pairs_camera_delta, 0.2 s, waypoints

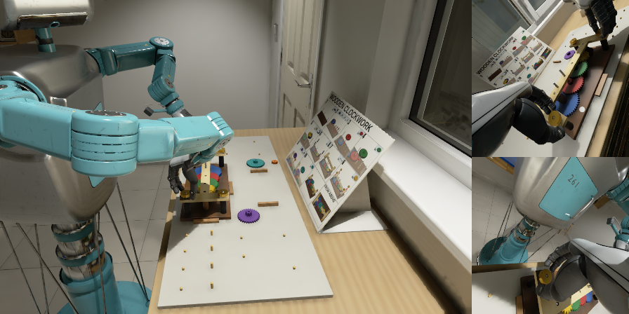R -135 92 857, 1 89 45, -76 -29 59, 38, tips 15 20 124, 24 73 126, 6 73 126. L -151 -28 1099, 1 89 45, -93 -16 32, 37, tips 15 -21 125, 24 -73 125, 6 -73 125. Base. Camera 564, -1 -89 -45

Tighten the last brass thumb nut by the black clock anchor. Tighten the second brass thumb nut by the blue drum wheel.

R: position x=+1 y=+2 z=+0 rotation rx=-0.6 ry=-23.9 rz=-12.6 grip=-1 thumb thumb_x=+0 thumb_y=+0 thumb_z=+0 index index_x=+0 index_y=+0 index_z=+0 middle middle_x=+0 middle_y=+0 middle_z=+0 | L: position x=+1 y=+0 z=-1 rotation rx=-0.3 ry=-24.1 rz=-12.2 grip=+1 thumb thumb_x=+0 thumb_y=+1 thumb_z=+0 index index_x=+1 index_y=+0 index_z=+0 middle middle_x=+0 middle_y=+0 middle_z=+1 | base forward=+0 left=+1 turn_left=+0.0
